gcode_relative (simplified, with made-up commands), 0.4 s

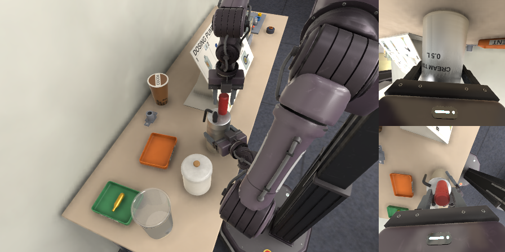R 318 24 251, 0 0 -100, -89 -45 0, 48. L 325 43 96, 83 -50 -27, 52 86 0, 89. Base. Camera 105 589 853, 34 -53 -78, -87 -50 -4

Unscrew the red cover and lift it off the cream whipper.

T1 G91 G1 X0.0 Y0.0 Z-0.2 A-0.1 B0.0 C-47.6 S47.6
T2 G91 G1 X0.0 Y0.0 Z0.0 A0.0 B0.0 C0.0 S79.0
